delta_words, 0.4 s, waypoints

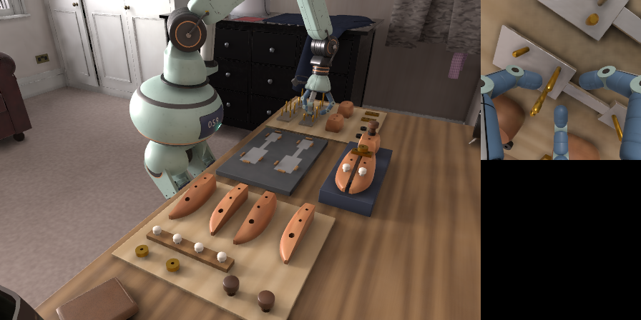R 281 514 1262, -9 98 -17, 47 19 86, 47, tips 0 -32 133, 27 16 133, -27 16 133. Base. Camera 538, 0 49 87, 100 0 0

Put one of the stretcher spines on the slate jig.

R right 1 down 14 away 1 tipaway 0 open 1t500500501i500500500m499500500 B500500500
